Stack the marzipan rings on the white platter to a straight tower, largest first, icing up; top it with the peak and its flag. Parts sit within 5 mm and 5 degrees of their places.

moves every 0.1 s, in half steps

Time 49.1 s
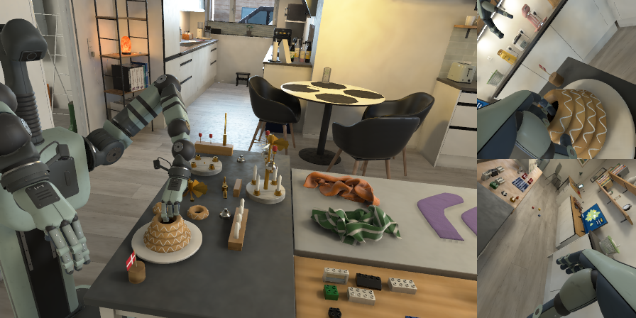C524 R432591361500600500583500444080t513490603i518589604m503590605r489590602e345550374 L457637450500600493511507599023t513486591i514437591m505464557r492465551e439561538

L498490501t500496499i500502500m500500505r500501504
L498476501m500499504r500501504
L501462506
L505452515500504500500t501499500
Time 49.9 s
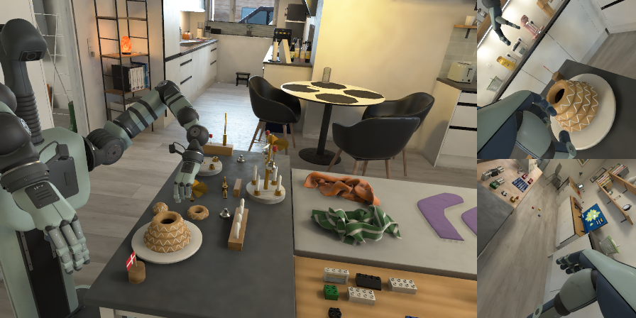C524 R432591361500600500583500444080t513490603i518589604m503590605r489590602e345550374 L465630464499600493521507598018t514482590i514440592m505463562r492466555e437569549

L542536578502516499500e514560531
L539540577502514499500e509546520
L535540568502512499500e509534511
L530540557502512499500e513530505
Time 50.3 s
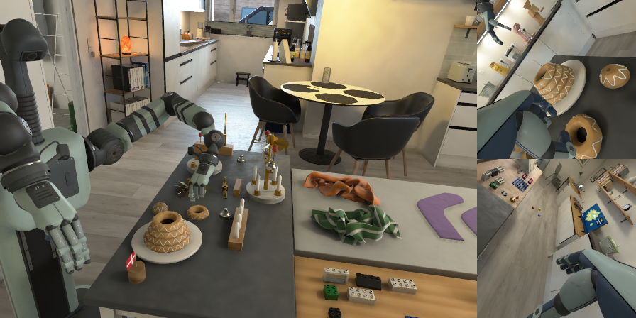C524 R432591361500600500583500444080t513490603i518589604m503590605r489590602e345550374 L474639480498600493530507595018t514482590i514440592m505463562r492466555e439581555

L521536541502510499500e513526501
L511528524502506499500e513522499
L502518510502504499500e510514498
L499508503
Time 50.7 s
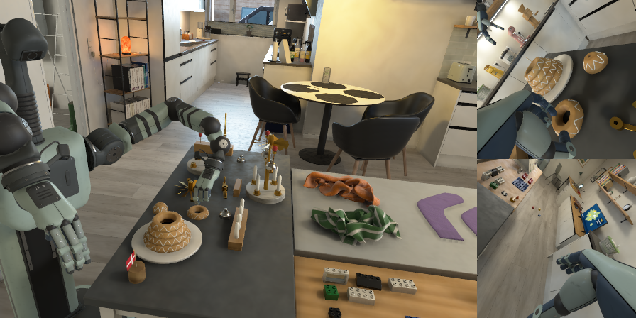C524 R432591361500600500583500444080t513490603i518589604m503590605r489590602e345550374 L477645485498600494535506593018t514482590i514440592m505463562r492466555e442586556

hold
hold
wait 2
L495512498
L492528497e506524504
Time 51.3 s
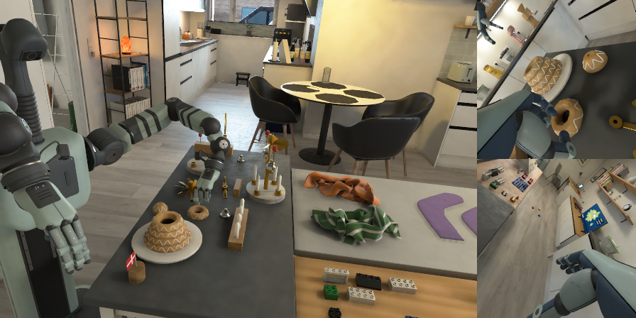C524 R432591361500600500583500444080t513490603i518589604m503590605r489590602e345550374 L477646485498600495535506594018t514482590i514440592m505463562r492466555e442586556

L493534499e510534502
L496532500e508528503
L497524499
L497516499
